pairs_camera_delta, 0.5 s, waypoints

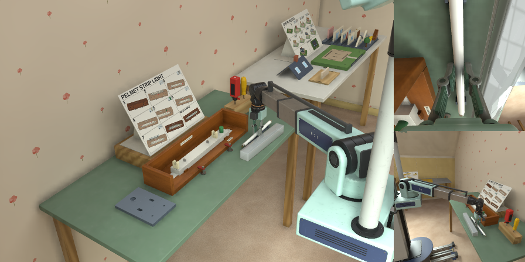R 301 4 2111, 5 86 50, 81 26 -53, 14. Base. Camera 1107, -5 -86 -50

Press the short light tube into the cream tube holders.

position x=-7 y=-41 z=-28 grip=-14 | base forward=+0 left=+0 turn_left=+0.0
